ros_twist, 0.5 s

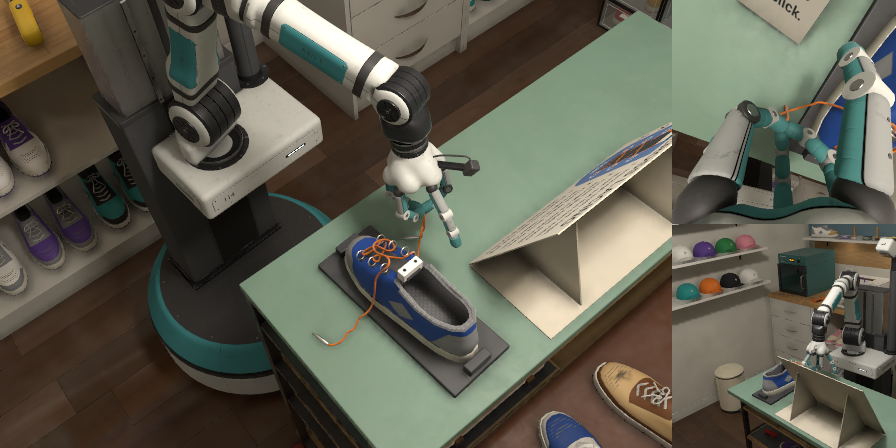R 564 123 83, 19 0 -98, -43 -90 -8, 0, tips 0 -6 135, 89 -29 145, 5 4 136, -7 5 134, -89 -29 145. Base. Camera 1087 -420 1114, -48 33 -81, 66 75 -8

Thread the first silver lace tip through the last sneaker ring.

twist: {linear: {x: -0.010, y: -0.011, z: 0.123}, angular: {x: -0.25, y: -0.21, z: 0.93}}
gripper: {position: 0.000}
thumb: {thumb_x: 0.000, thumb_y: 0.000, thumb_z: 0.000}
index: {index_x: 0.000, index_y: 0.000, index_z: 0.000}
middle: {middle_x: 0.000, middle_y: 0.000, middle_z: 0.000}
ring: {ring_x: 0.000, ring_y: 0.000, ring_z: 0.000}
little: {little_x: 0.000, little_y: 0.000, little_z: 0.000}
cmd_vel: {linear: {x: 0.000, y: 0.000}, angular: {z: 0.000}}
